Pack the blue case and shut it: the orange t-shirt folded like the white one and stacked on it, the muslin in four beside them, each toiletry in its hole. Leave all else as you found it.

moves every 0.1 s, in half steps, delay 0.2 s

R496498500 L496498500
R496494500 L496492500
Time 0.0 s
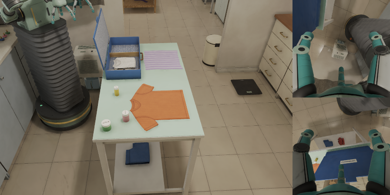C542 R354664638500600500561500579142t500418647i571541647m429541647e304617590 L375671692500600500439500421142t500582647i571459647m429459647e407639748

R496482500e502486501 L496480500e501484498
R497462501e502468501 L496462500e500466500
R497444501e501450503 L496444500e500448500
R497432501e501440503 L496434500e498440499
R496432500e499440502 L496432500e498438499
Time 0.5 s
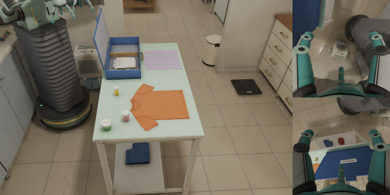C542 R354662638500600500561500579142t500418647i571541647m429541647e304615590 L375669692500600500439500421142t500582647i571459647m429459647e407636748

R496438500e500444500 L497438501e501442498
R496442500e503446499 L497442501e501444498
R496442500e503446499 L498442499e501444498
R497444498e503446499 L497442498e501446498
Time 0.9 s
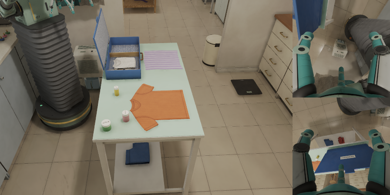C542 R354651638500600500561500579142t500418647i571541647m429541647e304605590 L375659692500600500439500421142t500582647i571459647m429459647e407626748

R496446500e503448499 L496446500e501448498
R496456500e505454496 L496454500e504454498
R496470500e506470494 L496470500e503470499
Re505486496
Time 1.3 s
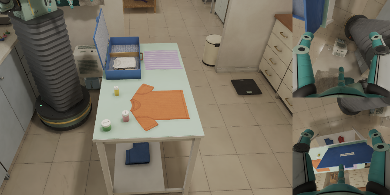C542 R354642638500600500561500579142t500418647i571541647m429541647e304595590 L375649692500600500439500421142t500582647i571459647m429459647e407617748

hold
hold
hold
hold
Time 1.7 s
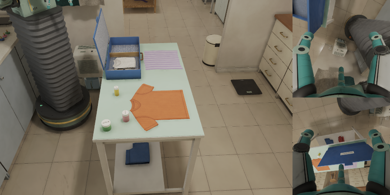C542 R354639638500600500561500579142t500418647i571541647m429541647e305592590 L375646692500600500439500421142t500582647i571459647m429459647e407613748

hold
B501499500
B504496500
B509492500
B513489500
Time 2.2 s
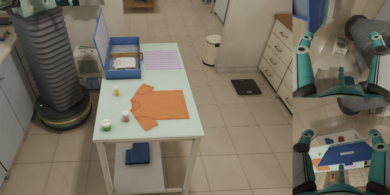C542 R354639638500600500561500579142t500418647i571541647m429541647e304592589 L375646692500600500439500421142t500582647i571459647m429459647e407613748

R498500492 B516485500
B520481500
B524478500
B527476500
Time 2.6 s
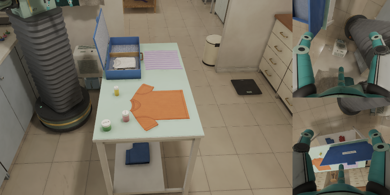C542 R355639632500600500561500579142t500418647i571541647m429541647e305592583 L376646686500600500439500421142t500582647i571459647m429459647e408613741

B530472500
B534469500
B537466500
B540464500
